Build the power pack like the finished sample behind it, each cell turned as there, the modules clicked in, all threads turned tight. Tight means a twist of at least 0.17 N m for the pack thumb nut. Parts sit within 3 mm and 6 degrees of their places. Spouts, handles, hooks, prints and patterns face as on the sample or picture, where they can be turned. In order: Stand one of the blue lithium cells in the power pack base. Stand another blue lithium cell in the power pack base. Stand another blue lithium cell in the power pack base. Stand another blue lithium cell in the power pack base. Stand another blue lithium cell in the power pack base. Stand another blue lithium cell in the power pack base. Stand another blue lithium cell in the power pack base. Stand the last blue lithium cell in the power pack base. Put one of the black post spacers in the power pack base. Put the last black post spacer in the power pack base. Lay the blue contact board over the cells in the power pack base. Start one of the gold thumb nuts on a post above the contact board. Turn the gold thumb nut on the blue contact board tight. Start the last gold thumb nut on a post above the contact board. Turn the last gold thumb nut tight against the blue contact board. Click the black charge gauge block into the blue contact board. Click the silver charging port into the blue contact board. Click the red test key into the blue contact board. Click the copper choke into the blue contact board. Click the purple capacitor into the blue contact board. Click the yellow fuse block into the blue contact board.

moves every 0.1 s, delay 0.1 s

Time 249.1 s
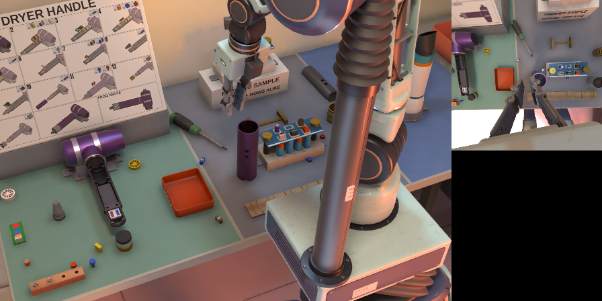C543 R505725520490598515579499561017e561603459

R466497474498481499500
R465497474498481500500
R466498474498481499500
R466499474498481499500
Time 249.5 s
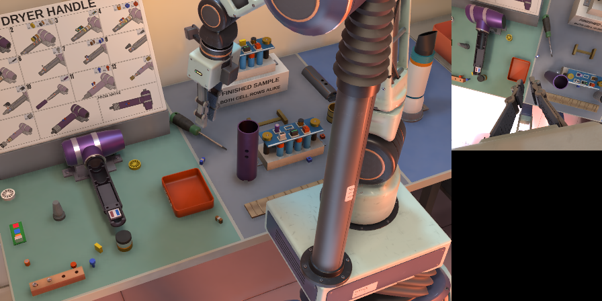C543 R490723508488599509558500581017e557603460

R465500474499481499500
R466501474499481499500
R466503474499481499500
R466504474499481499500
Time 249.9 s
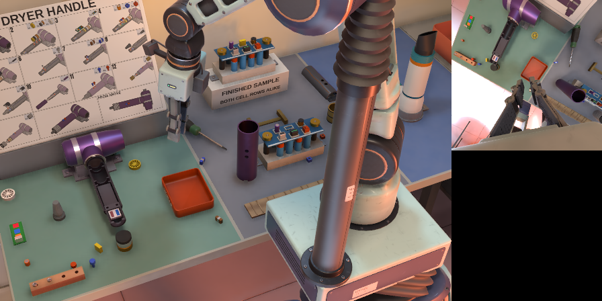C543 R475724497489599504533500595017e549604461

R466506475499481499500
R466508474499481498500
R468510475500482498500
R467512475500481499500e470511498
